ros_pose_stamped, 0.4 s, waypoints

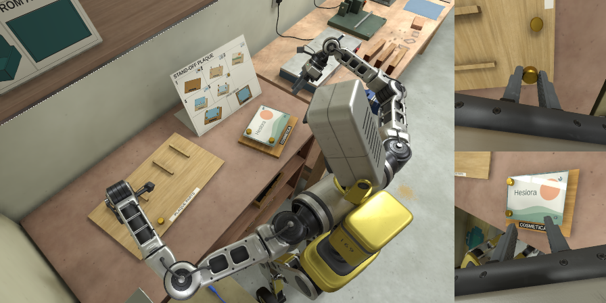R 501 -228 209, 10 58 -81, 68 -64 -37, 43. L 381 550 107, 0 0 -100, -100 -4 0, 24. Base. Camera -94 514 1030, 48 -33 -81, -56 -83 0
right_pose: {position: {x: 0.5009, y: -0.2284, z: 0.2088}, orientation: {x: -0.892, y: -0.332, z: -0.156, w: 0.264}}
right_gripper: {position: 0.0430}
left_pose: {position: {x: 0.3811, y: 0.5497, z: 0.1066}, orientation: {x: 0.720, y: -0.694, z: 0.000, w: 0.001}}
left_gripper: {position: 0.0238}
base: {forward: 0.0000, left: 0.0000, turn_left: 0.000}

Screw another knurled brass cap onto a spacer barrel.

right_pose: {position: {x: 0.5006, y: -0.2303, z: 0.2088}, orientation: {x: -0.892, y: -0.332, z: -0.156, w: 0.264}}
left_pose: {position: {x: 0.3824, y: 0.5490, z: 0.1066}, orientation: {x: 0.717, y: -0.697, z: 0.000, w: 0.001}}
left_gripper: {position: 0.0221}
base: {forward: 0.0000, left: 0.0000, turn_left: -0.136}
